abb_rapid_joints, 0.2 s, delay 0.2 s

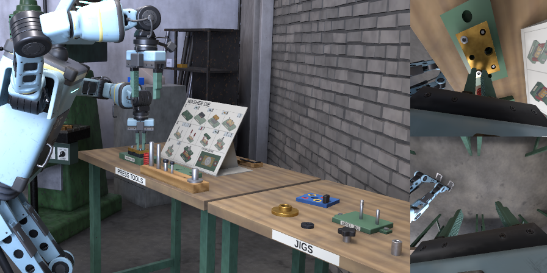R joints 12 125 26 93 124 -97 -30, 429 -455 369, 0 -1 -100, 73 -68 1, 74. L joints 96 71 -80 127 -100 88 -35, 385 322 69, 0 1 -100, 100 -2 0, 12. Torso joints 423. Base. Camera 477 -2015 514, 8 98 -17, 100 -7 2
T_ROB_R: MoveAbsJ [11.7,125.0,25.7,92.8,124.1,-96.6,-30.1], vmax, fine, tool0;
T_ROB_R: g_MoveTo 73.9;
T_ROB_L: MoveAbsJ [96.2,71.1,-80.3,127.2,-99.7,87.7,-35.3], vmax, fine, tool0;
T_ROB_L: g_MoveTo 12.0;
Set_torso [422.6];
Set_base [0.0,0.0,0.0];

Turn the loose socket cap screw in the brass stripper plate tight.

T_ROB_R: MoveAbsJ [11.6,125.0,25.8,92.7,124.2,-96.6,-30.1], vmax, fine, tool0;
T_ROB_L: MoveAbsJ [97.8,71.2,-82.1,126.7,-99.2,87.0,-77.5], vmax, fine, tool0;
T_ROB_L: g_MoveTo 0.0;
